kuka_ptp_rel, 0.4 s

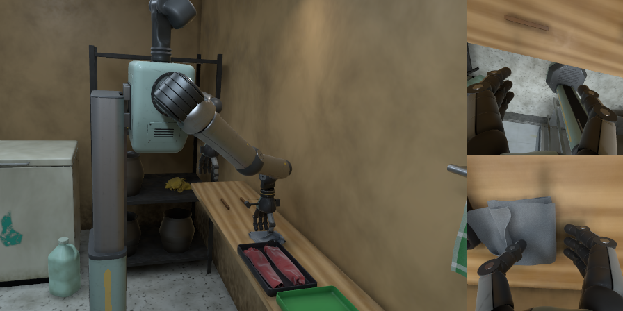R joints 48 -14 -55 37 -72 -60 25, 506 92 23, 1 -6 -100, -5 100 -6, 62, tips 0 -40 145, 23 39 147, 0 39 147, -23 39 147. L joints 99 83 -119 129 -72 -12 -128, 338 387 186, 1 -1 -100, 14 -99 1, 110, tips 0 65 145, 23 -63 147, 0 -63 147, -23 -63 147. Torso joints 930. Base. Camera -122 -1311 691, 31 92 -23, 95 -30 6

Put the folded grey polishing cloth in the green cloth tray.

R: PTP_REL {A1 -0.63, A2 0.78, A3 -0.55, A4 1.11, A5 1.24, A6 0.79, A7 -0.72}
R: GRIP(69.0)
L: GRIP(110.3)
